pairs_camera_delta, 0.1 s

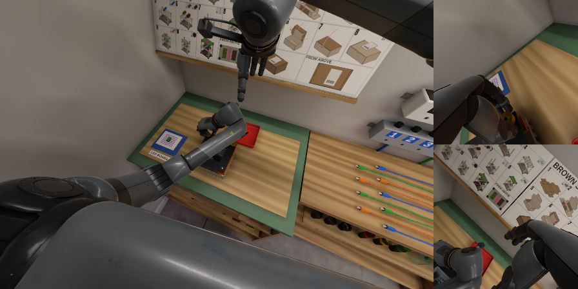R 77 -168 426, 0 56 83, 27 -80 54, 96, tips 17 -13 122, 29 106 123, 6 107 125, -18 107 121. L -40 -53 770, 1 55 83, 93 30 -21, 20, tips 17 -27 124, 25 -62 124, 6 -64 125, -14 -43 56. Base. Head 16 56. Camera 713, 0 -56 -83

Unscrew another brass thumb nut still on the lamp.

R: position x=-1 y=+0 z=+0 | L: position x=-2 y=+0 z=-1 rotation rx=-0.3 ry=+4.4 rz=+6.5 grip=+2 thumb thumb_x=+0 thumb_y=+1 thumb_z=+0 index index_x=+0 index_y=-1 index_z=+0 middle middle_x=+0 middle_y=-1 middle_z=+0 ring ring_x=+0 ring_y=+0 ring_z=+0 | base forward=+0 left=+0 turn_left=+0.0
